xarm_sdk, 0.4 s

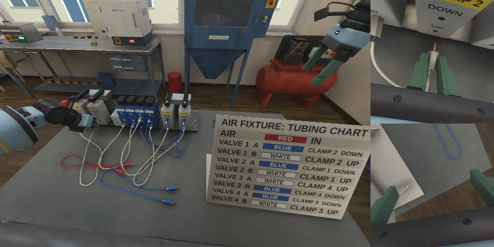R 622 -363 1190, 6 17 -98, 95 -31 0, 110. L 581 482 911, 50 0 -87, 0 -100 0, 15. Base. Head 5 44. Camera 169 7 1369, 72 6 -69, 9 -100 0
right.set_servo_cartesian([621.6, -362.9, 1189.7, 179.8, -10.2, 72.3])
right.set_gripper_position(850)
left.set_servo_cartesian([581.2, 481.6, 910.9, -180.0, -30.1, 0.1])
left.set_gripper_position(113)
base.move(0.0, 0.0, 0.0)
head.move(5.0, 44.0)

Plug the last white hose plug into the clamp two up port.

right.set_servo_cartesian([621.2, -363.1, 1189.9, 179.8, -10.3, 72.3])
left.set_servo_cartesian([583.7, 482.1, 910.3, -180.0, -30.1, 0.3])
left.set_gripper_position(0)
base.move(0.1, 0.0, 0.0)
head.move(5.1, 43.9)
